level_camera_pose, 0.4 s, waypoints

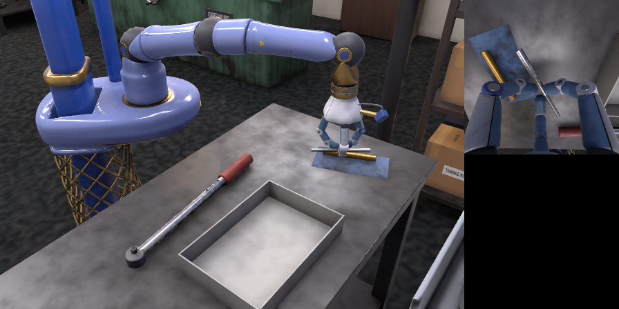R 248 579 847, 5 100 -6, -91 2 -40, 11, tips 0 -15 132, 11 5 133, -12 5 132. Camera 1467, -2 57 82, 100 3 0
R562645462505600494409502460011t500500500i500500500m500500500

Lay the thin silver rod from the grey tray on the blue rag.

R572658473504600497402503482000t500503498i493497496m505499497
